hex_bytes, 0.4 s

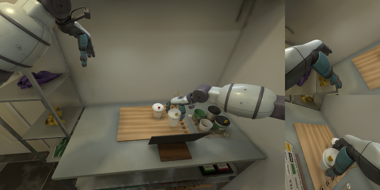R 227 569 563, 1 100 -1, -69 2 73, 84, tips 22 5 154, 34 111 155, 9 108 154. L -277 184 575, 0 100 0, 12 0 -99, 119, tips 22 14 152, 30 -130 154, 6 -130 154. Base. Camera 747, 0 58 81, 100 0 0

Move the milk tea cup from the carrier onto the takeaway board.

AEEAEA95980081A8046C1800800800800800800800800800800800800800800800000800800800800800800800800800800800800
